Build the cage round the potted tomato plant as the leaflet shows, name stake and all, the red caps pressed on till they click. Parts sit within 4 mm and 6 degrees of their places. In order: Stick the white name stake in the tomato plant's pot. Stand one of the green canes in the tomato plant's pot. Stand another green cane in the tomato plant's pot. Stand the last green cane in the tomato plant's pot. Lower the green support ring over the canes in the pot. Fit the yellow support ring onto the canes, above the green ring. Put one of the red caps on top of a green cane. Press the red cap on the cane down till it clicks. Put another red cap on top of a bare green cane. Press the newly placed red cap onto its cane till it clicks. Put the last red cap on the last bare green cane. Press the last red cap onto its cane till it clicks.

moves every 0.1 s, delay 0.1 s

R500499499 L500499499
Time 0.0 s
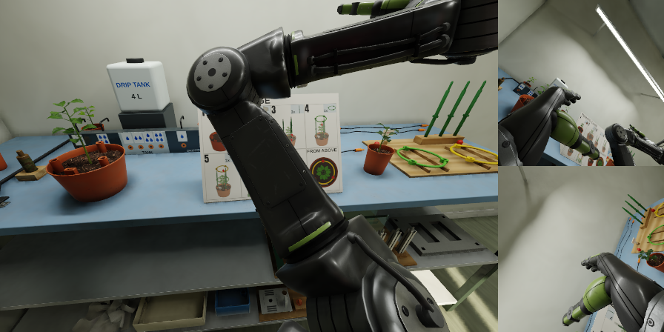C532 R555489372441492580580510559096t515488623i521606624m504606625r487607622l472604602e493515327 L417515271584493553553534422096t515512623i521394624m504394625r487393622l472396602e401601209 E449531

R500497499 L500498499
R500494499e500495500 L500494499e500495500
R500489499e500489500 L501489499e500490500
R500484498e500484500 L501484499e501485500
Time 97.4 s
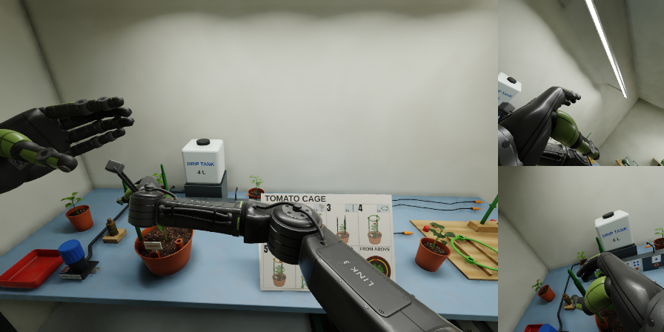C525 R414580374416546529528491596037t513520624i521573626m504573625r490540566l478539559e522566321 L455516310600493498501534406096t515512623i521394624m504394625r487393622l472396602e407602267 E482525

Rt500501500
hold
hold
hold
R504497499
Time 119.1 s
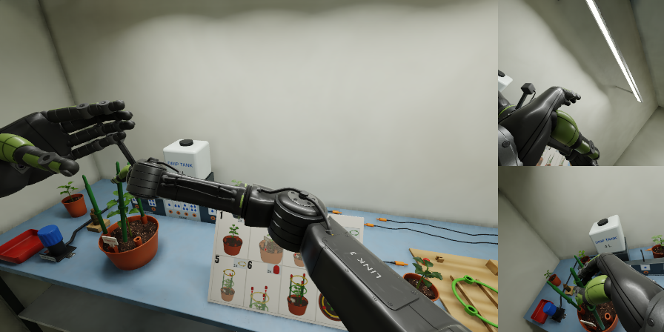C525 R412567372412543518520500598007t515537624i521559626m504559625r490540567l479539560e523560322 L455517310600493498501534406096t515512623i521394624m504394625r487393622l472396602e408603266 E482525

hold
hold
hold
R503499500
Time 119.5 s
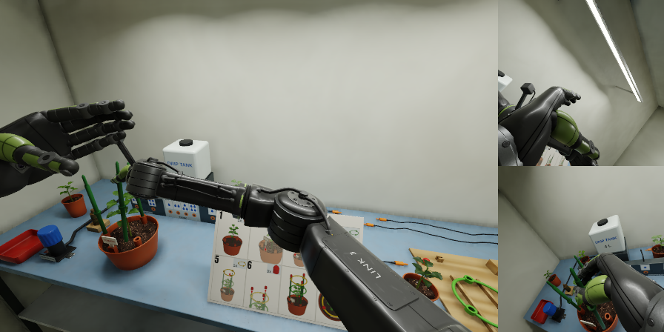C525 R412567372411543518520500598007t515537624i521559626m504559625r490540567l479539560e523560322 L455517310600493498501534406096t515512623i521394624m504394625r487393622l472396602e408603266 E482525

hold
hold
hold
hold
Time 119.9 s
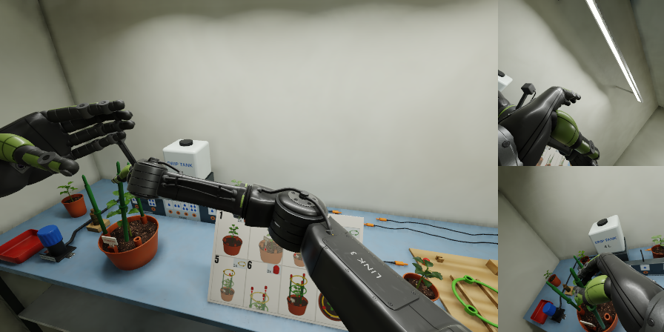C525 R412567372411543518520500598007t515537624i521559626m504559625r490540567l479539560e523560322 L455517310600493498501534406096t515512623i521394624m504394625r487393622l472396602e408603266 E482525

hold
hold
hold
hold
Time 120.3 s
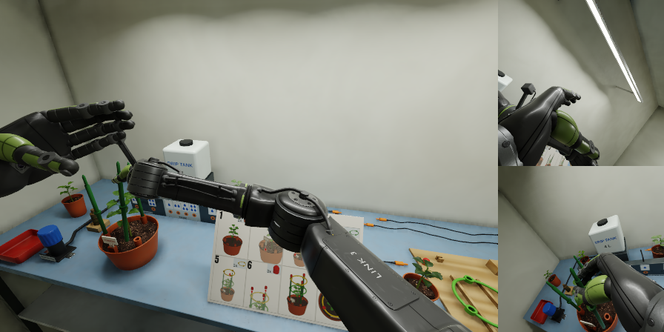C525 R413567372412543518520500598007t515537624i521559626m504559625r490540567l479539560e523560322 L455517310600493498501534406096t515512623i521394624m504394625r487393622l472396602e408603266 E482525

R500501501502500498500
R497504503504500496500
R494506505506500494500e490495494
R494506506507500494500e489491494
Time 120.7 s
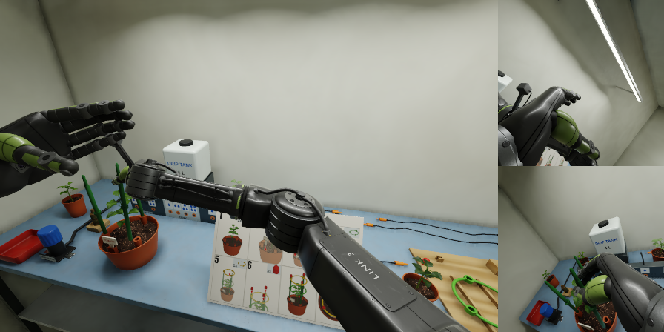C525 R411568374413546519520496598007t515537624i521559626m504559625r490540567l479539560e522560321 L455517310600493498501534406096t515512623i521394624m504394625r487393622l472396602e408603266 E482525

R497503504505500496500e491493496
R500500501503500498500
hold
hold
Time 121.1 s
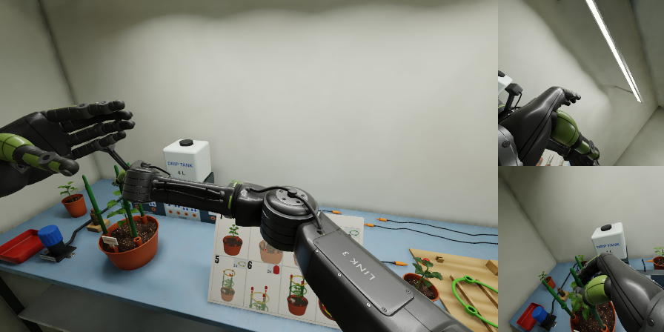C525 R410570376416549523519488597007t515537624i521559626m504559625r490540567l479539560e519557320 L455517310600493498501534406096t515512623i521394624m504394625r487393622l472396602e408603266 E482525

hold
R501498499
hold
hold
